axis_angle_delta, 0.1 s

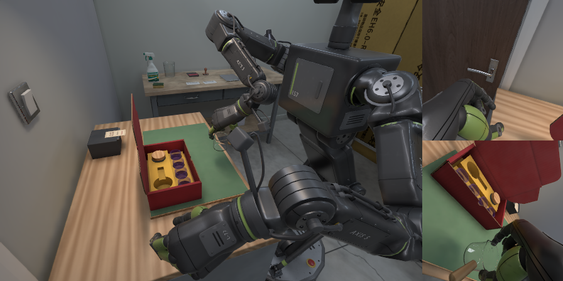R 386 -44 119, -8 -42 -90, 99 -17 0, 30, tips 15 16 124, 15 78 125, 7 44 64, -9 41 58, -21 40 52. L 620 311 183, 35 -66 -67, -88 -47 0, 14, tips 15 -26 124, 15 -67 125, 6 -44 75, -10 -40 66, -21 -39 59. Base. Camera 622 529 502, -27 -79 -54, -95 32 2

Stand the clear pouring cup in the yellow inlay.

right position: 1.1 0.5 1.4; rotation: -0.01 0.01 1.00 9.0; gripper: 1.5; thumb: 0.1 2.4 -0.5; index: 0.3 -2.4 -0.5; middle: 0.0 0.1 -0.2; ring: -0.1 0.1 -0.1; little: 0.0 0.0 0.0
left position: 0.0 0.0 0.0; gripper: 1.5; thumb: 0.0 0.0 0.1; index: 0.0 0.0 0.0; middle: 0.0 0.0 0.0; ring: 0.0 0.0 0.0; little: 0.0 0.0 0.0
base: 0.0 0.0 0.0
